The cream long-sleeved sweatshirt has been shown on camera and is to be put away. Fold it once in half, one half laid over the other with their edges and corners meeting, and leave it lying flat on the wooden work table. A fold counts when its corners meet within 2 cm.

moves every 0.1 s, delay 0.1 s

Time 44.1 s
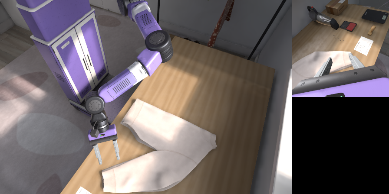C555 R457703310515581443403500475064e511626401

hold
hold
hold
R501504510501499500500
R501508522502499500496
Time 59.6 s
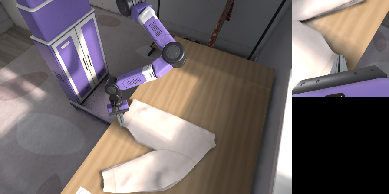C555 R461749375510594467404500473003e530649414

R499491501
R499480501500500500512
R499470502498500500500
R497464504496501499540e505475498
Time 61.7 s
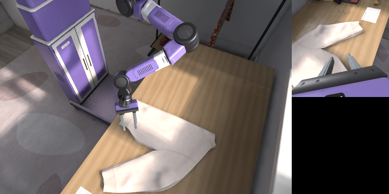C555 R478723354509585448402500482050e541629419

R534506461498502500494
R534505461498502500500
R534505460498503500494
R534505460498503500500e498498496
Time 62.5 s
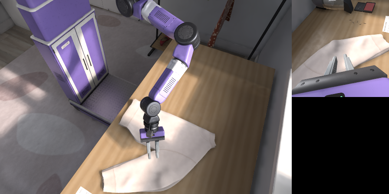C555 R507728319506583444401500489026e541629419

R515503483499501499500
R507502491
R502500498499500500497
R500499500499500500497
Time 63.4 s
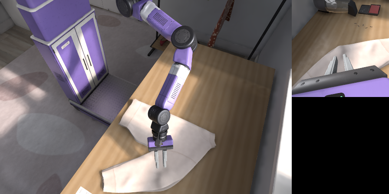C555 R514729310506582442400500491023e539632417

hold
R505510499501501500497
R510520496502502500500
R513527493502503501500
R513529491502503500494
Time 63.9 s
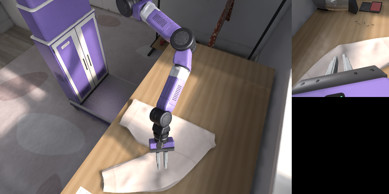C555 R516733309505583444400500492020e538635417

R509527490501502500500
R503522487500501500500
R499514484
R496508482
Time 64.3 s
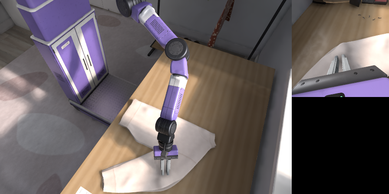C555 R520745304502584446400500495014e532646414

R496503482
R496501481
R496501481
R495501482
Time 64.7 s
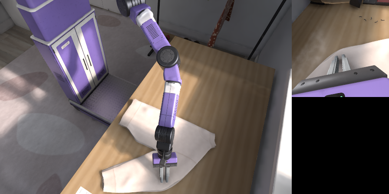C555 R518746296502584446400500495014e522653410

R496501485
R498504491
R500505497
hold
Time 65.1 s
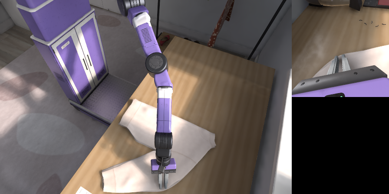C555 R516747290502584446400499495014e509659406

hold
hold
R500492499
R500481499500500500504
R499472501e526478505
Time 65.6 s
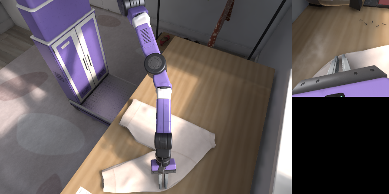C555 R516746290502584445400500495014e509658406

R496469504500500500521
R489467511499498500500
R482469518498497500520
R479470524498496500500
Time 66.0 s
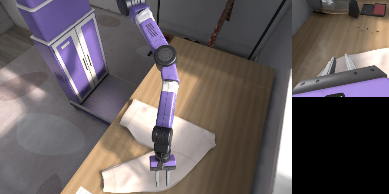C555 R514733292503583445400500494035e522647408

R476470527499496500517e524462511
R476470526499496500500e517466508
R477473524499496500508e512471507
R481478519499497500500e508477506
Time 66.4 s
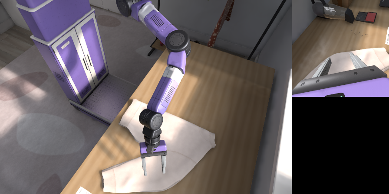C555 R505720302507582443401500488072e533632413

R487484513
R493492507500499500500
R497498503
hold
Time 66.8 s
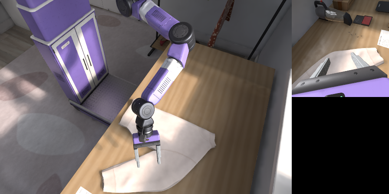C555 R499713308509581442401500485080e535626414

hold
hold
hold
hold
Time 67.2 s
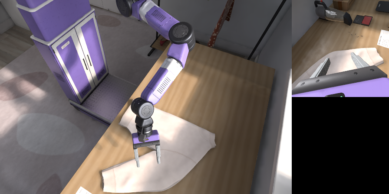C555 R499713308509581442401500485080e535626414

hold
hold
hold
hold
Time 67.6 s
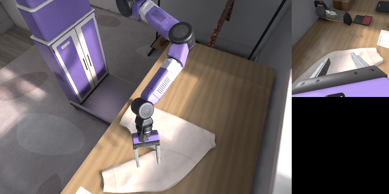C555 R499713308509581442401500485080e535626414

done
